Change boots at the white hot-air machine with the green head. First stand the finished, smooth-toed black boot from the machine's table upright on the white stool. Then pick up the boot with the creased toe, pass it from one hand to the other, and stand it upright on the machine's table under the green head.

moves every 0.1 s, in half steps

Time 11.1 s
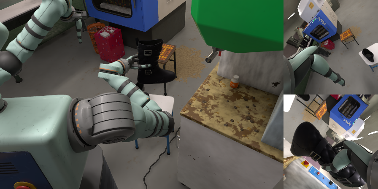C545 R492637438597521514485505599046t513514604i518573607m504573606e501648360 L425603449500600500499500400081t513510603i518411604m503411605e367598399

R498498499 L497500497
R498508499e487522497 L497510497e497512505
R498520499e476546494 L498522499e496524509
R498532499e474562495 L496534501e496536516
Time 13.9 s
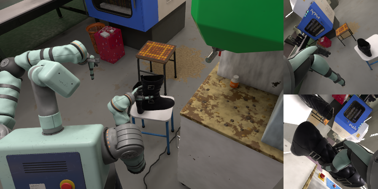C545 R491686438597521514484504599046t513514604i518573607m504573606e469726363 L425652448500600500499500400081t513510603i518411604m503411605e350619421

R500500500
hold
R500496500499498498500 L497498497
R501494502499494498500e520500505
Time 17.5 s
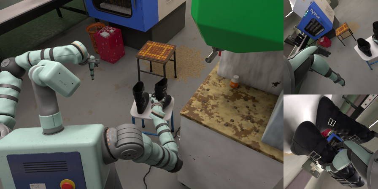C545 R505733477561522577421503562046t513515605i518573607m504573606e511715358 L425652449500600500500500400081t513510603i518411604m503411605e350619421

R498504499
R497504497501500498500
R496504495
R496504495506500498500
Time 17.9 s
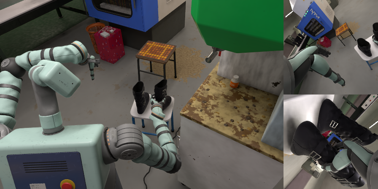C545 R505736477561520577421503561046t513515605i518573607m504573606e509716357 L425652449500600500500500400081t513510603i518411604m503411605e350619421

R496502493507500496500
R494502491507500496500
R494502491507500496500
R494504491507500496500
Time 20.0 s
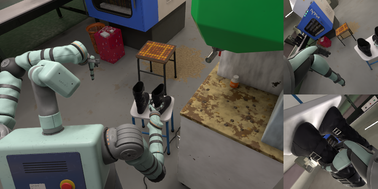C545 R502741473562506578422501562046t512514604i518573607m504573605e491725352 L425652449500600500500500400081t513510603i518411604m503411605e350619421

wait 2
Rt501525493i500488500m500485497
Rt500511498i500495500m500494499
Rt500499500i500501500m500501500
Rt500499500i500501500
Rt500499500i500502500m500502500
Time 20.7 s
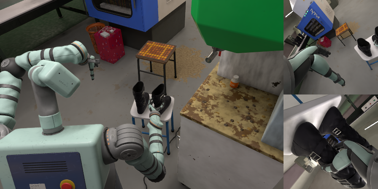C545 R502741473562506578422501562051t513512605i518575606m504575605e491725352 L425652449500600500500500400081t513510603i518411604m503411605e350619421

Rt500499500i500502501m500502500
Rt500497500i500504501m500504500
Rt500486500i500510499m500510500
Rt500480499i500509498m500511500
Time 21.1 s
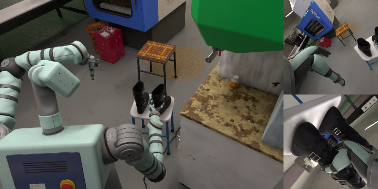C545 R502741473562506578422501562060t513507605i518580607m504580605e491725352 L425652449500600500500500400081t513510603i518411604m503411605e350619421

Rt500486499i500508498m500506500
Rt500495499m500501500
R497496497t500501500i500503499m500497500 L499500498502502501500
R496496493 L504504499505506503500
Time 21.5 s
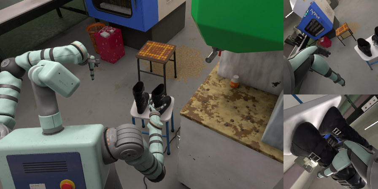C545 R502741473562506578422501562079t513494604i518587605m503585605e491725352 L425653449500600501499501400081t513510603i518411604m503411605e351620421

R492496486i500499500 L509512502508512506500
R487494481i500498500 L514522505513518509500
R485494477i500497500 L518530505516524512500
R482494474 L522532506519526516500
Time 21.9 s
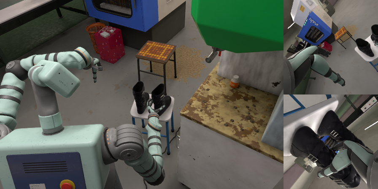C545 R500741469562506578422501562076t513495604i518583606m504584605e490725348 L428658450493599510485509401081t513510603i518411604m503411605e353625423

R482494472 L522534506521526515500
R482494472 L522534506521526515500
R482494472 L521534507521526515500
R482494474 L520536505521528515500
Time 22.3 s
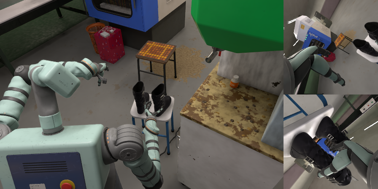C545 R496740463562506578422501562075t513495604i518581607m504584605e487726342 L433666453485595527465520409081t513510603i518411604m503410605e357633425

R482494472 L519536503521528515500
R482494472 L520534505520526513500
R484494471 L520534505520526513500
R484494471 L520536505521526515500
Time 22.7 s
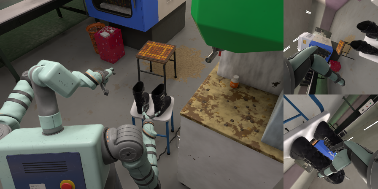C545 R492740457562506578422501562075t513495604i518581607m504584605e485726336 L438674455482588545444528422081t513510603i518411604m503410605e358642426

R484494471 L518536504521526515500
R484494471 L518534504523526515500
R484494471 L519534503523526515500
R484496471 L519534503523526515500
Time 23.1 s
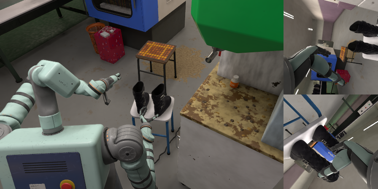C545 R489739451562506578422501562075t513495604i518581607m504584605e481725329 L443682457483576562426532440081t513510603i518411604m503410605e359647426

R484494471 L518536504520524513500
R483494469502498499500 L518536504520524513500
R485492469502496499500 L518536504523526515500e506508498
R485492469502494499500 L519538501525526514500e510508499
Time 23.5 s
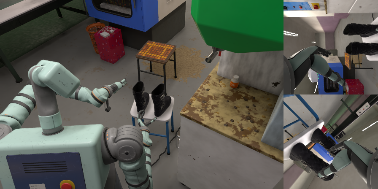C545 R485739444561505579421501561075t513495604i518581607m504584605e478724323 L447691459488563577413531461081t513510603i518411604m503410605e361650426

R487492466502490499500 L521538501525524514500e514512498
R489492466502488501500 L519540503523522515500e516516498
R489492466502488501500 L521540502523522515500e517516495
R491490465502486501500 L521544502525522514500e521518494
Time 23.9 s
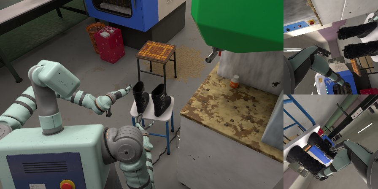C545 R482738437554505584416499554075t513495604i518581607m504584605e481721316 L452700460496547588405526482081t513510603i518411604m503410605e364654425

R492488465502482501500 L523544502525524514500
R492490463504478501500 L523546502525522514500
R492490463504476501500 L523546502526520514500
R494488462504476501500 L525546501526522514500
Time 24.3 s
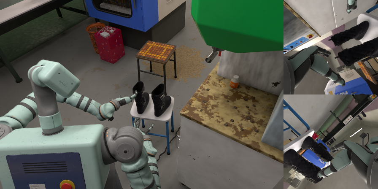C545 R480736429541503591409497541075t513495604i518581607m504584605e490716309 L458710461508528596401517503081t513510603i518411604m503410605e370659424

R496486462505474503500 L525548501526520514500e536526486
R498486463505472503500 L523546500525518514500
R500488469504474501500 L521538501522516511500
R499490473504478501500 L516530500517514510500
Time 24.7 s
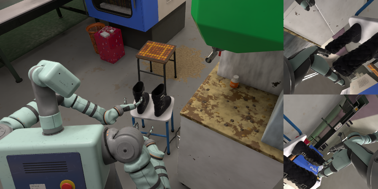C545 R479734422522501598403495522075t513495604i518581607m504584605e501710305 L464720462520511597402505519081t513510603i518411604m503410605e377666420

R497492482504484501500 L512522497512510507500
R499494488502490501500 L506512498507504502500
L502504499504502501500
L499498498
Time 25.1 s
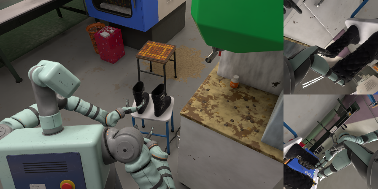C545 R479733419513500599401493513075t513495604i518581607m504584605e504707304 L466724462524505597403500524081t513510603i518411604m503410605e380669418

hold
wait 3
L498494499
R498498499 L497492497
hold
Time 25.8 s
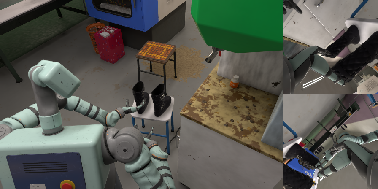C545 R479733419513500599401493513075t513495604i518581607m504584605e504707304 L466723461524505597403500524081t513510603i518411604m503410605e379669419

hold
L501498512
L505500528
L511502547
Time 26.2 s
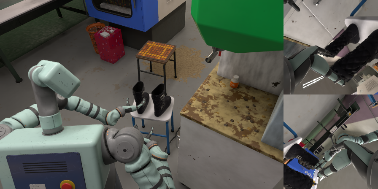C545 R479733419513500599401493513075t513495604i518581607m504584605e504707304 L467724465524505597403500524081t513510603i518411604m503410605e380669418

L515500564
L515500564498498501500e528534474
L513500555e527540470
L506498538500500500500e524534473
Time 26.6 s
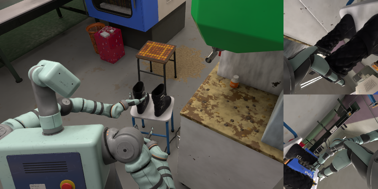C545 R479733419513500599401493513075t513495604i518581607m504584605e504707304 L471725478524506597403500524081t513510603i518411604m503410605e386675413

L501496520e519524478
L498496509e511514487
hold
hold
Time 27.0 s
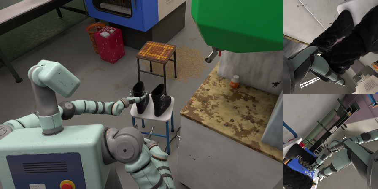C545 R479733419513500599401493513075t513495604i518581607m504584605e504707304 L471725482524506597403500524081t513510603i518411604m503410605e388678411

R500496500
hold
hold
L496494495
hold
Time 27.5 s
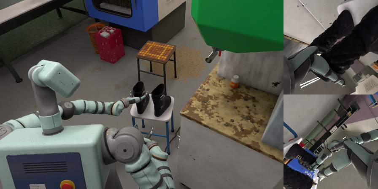C545 R479733419513500599401493513075t513495604i518581607m504584605e504707305 L471725481524505597403500524081t513510603i518411604m503410605e388678411

hold
hold
Lt500495501m500505500
hold
Lt500496501m500505500
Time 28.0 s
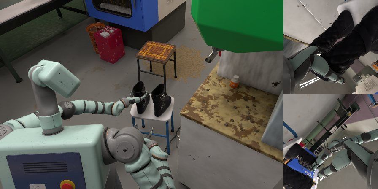C545 R479733419513500599401493513075t513495604i518581607m504584605e504707305 L471725481524505597403500524081t513506604i518411604m503415605e388678411

L497494497t500494500m500505500
Lt500494500m500505500
Lm500505500
Lt500495500m500505500
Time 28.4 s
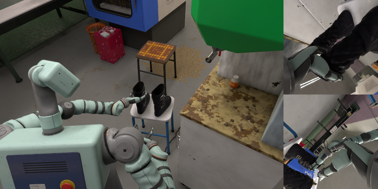C545 R479733419513500599401493513075t513495604i518581607m504584605e504707305 L471725481524505597403500524072t513500604i518411604m504420605e388678411

Lt500495500m500505500
Lt500494500m500505500
Lt500497500m500505500
Lt500492500i500505501m500502500
Lt501479499i499514504m500506500
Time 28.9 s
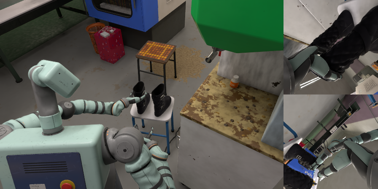C545 R479733419513500599401493513075t513495604i518581607m504584605e504707305 L471725481524505597403500524065t513496604i518413605m504424605e388678411

Lt502467495i499521504m500510499
Lt502464493i499520503m500513498
L497492497t502463492i500520503m500512498
L497486497t502462491i500515502
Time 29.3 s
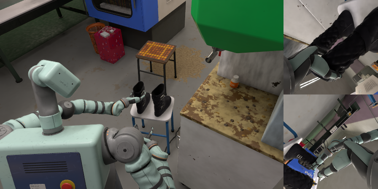C545 R479733419513500599401493513075t513495604i518581607m504584605e504707305 L471725481524506597403500524056t513494605i518422607m504429605e388678411

L497472497t502462491
L497458497e479480520
L499450496
L499446496
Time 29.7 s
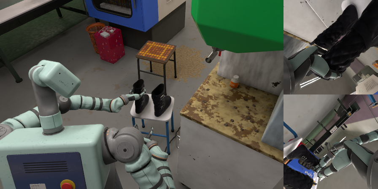C545 R479733419513500599401493513075t513495604i518581607m504584605e504707304 L471717481524506597403500524056t514493605i518422607m504429605e383673416

L497452497
L498466499
L498480499
hold
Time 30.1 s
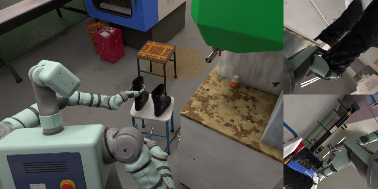C545 R479733419513500599401493513075t513495604i518581607m504584605e504707304 L471712481524506597403500524056t514493605i518422607m504429605e381668418

hold
hold
R498490494502496499500t500498500i500505499m500503500 L497490497
R498484492502492499500 L496484495
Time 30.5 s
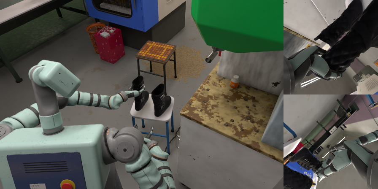C545 R479732419511499599401493511077t513493604i518582606m504585605e505707304 L471711481524506597403500524056t514493605i518422607m504429605e381668418

R498472486502486499500m500502500 L496476493t500464491i499511501m500508499
R499458480502480499500i500503499 L495468491502504499500
R499442473502472501500 L491458484502508499500
R497428466504468501500 L486450473501512498500
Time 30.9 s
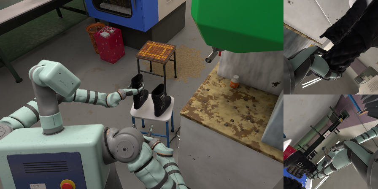C545 R478722414494498600400493494080t513493604i518584606m503586605e515700304 L470705479528506596404500528056t514493605i518421607m504429605e377663421

R495420460504464501500 L479446462501518498500e456452520
R495416458504462501500 L472442450502526499500
R495412458504464501500 L467444439500532500500
R495412458504466501500 L463444433500536500500
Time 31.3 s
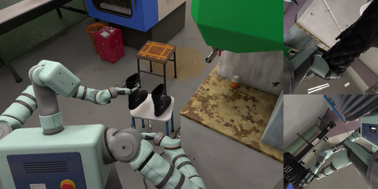C545 R476704405467496594406493467080t513493604i518584606m503586605e527684304 L465694467547506588412500547056t514493605i518421607m504429605e364651426

R493420458504470499500 L462448429502538499500e431460506
R494426462504472499500 L462452429502538499500e436464503
R496430464504474499500 L464456429500538500500e444472499
R497436468504478499500 L464458429500540500500e447472496
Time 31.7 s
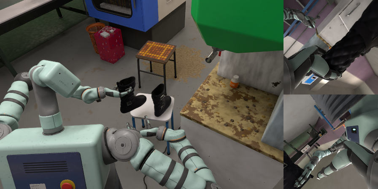C545 R474689397448496585415495448080t513493604i518584606m503586605e533670304 L457685451569506572428500569056t514493605i518421607m504429605e350643426

R496438470504478501500 L468456428502540499500t499464491i500511501m499508499e459464493
R496442470502476501500 L471456425502538499500e473456491
R498446471502476499500 L475452424499538498500e485448490
R499448473504476499500 L479452421500540500500e492444488
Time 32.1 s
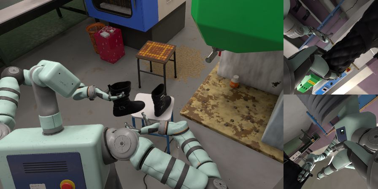C545 R473677390434495575425496434080t513493604i518584606m503586605e535662304 L452676435587505549451500587056t513493605i518421607m504428605e342632424

R498452478504476501500 L484450419500540500500e503446487
R499456480502474501500 L488446418500540500500e508446485
R499460480502472499500 L491446415500540500500e510448485
R499464482504472499500 L495442414502538499500e517450485
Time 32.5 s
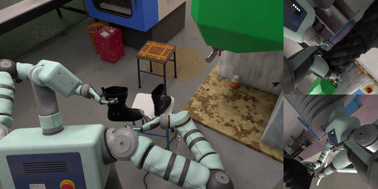C545 R473668386420495560441497420080t513493604i518584606m503586605e538658308 L450665416597506522478500598056t513493605i518421607m504428605e342620421

R498468486504474501500 L499440413502538499500e522454484
R499472488502474501500 L504440414499538498500e527458484
R499478490502474499500 L508444421499534498500e525466487
R500484492502478499500 L508450431500528500500e526474489
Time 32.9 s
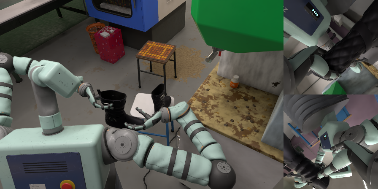C545 R473664383410494542458499409080t513493604i518584606m503586605e541657315 L451653398600506497503500600056t513493605i518421607m504428605e346610417

R498486494502484501500 L508458446500522500500t502464491i500510501e522478490
R499488496502488501500 L505466457499518498500
R499494496500492500500 L502476470499512498500
R497496497500494500500 L502484483502506499500
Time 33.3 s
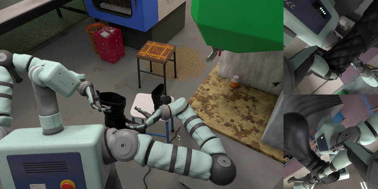C545 R473662382406493535465499406080t513493604i518584606m503586605e543657320 L453648390599506485515500599056t514493605i519421607m504428605e350606415

hold
R499496498 L499494496499502498500
hold
hold
